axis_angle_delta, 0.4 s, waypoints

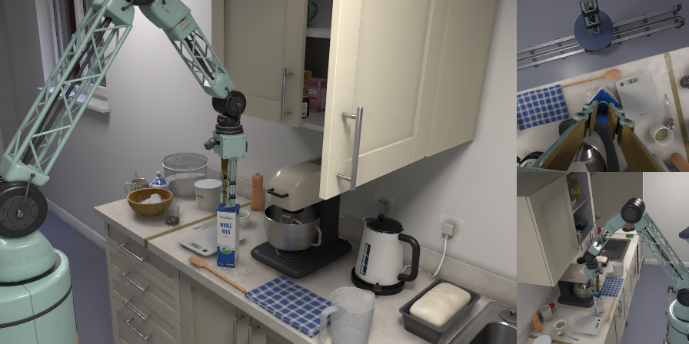R 703 -62 251, 0 -1 -100, 39 92 -1, 26. Base. Camera -318 -1223 873, 67 67 -32, 71 -70 3

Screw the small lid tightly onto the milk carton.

position: -0.1 0.1 -0.8; rotation: 0.01 -0.01 -1.00 30.4; gripper: 1.5
base: 0.0 0.0 0.0
